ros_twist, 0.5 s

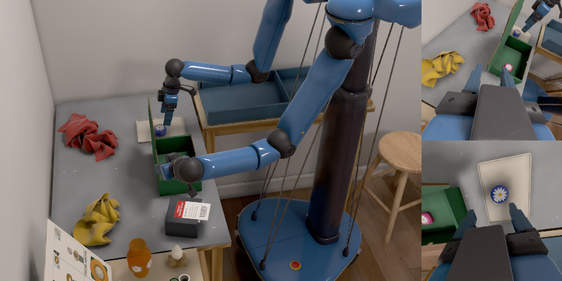R 508 -295 106, 21 -2 -98, -14 -99 -1, 76. L 616 119 226, 16 -80 -57, -98 -20 1, 44. Base. Camera 899 1428 1446, -25 -73 -64, -95 32 0

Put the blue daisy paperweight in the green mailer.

right_twist: {linear: {x: 0.040, y: -0.052, z: -0.036}, angular: {x: 0.00, y: 0.00, z: 0.00}}
right_gripper: {position: 0.076}
left_twist: {linear: {x: 0.001, y: 0.000, z: 0.000}, angular: {x: 0.00, y: 0.00, z: 0.00}}
left_gripper: {position: 0.044}
cmd_vel: {linear: {x: 0.000, y: 0.000}, angular: {z: 0.000}}
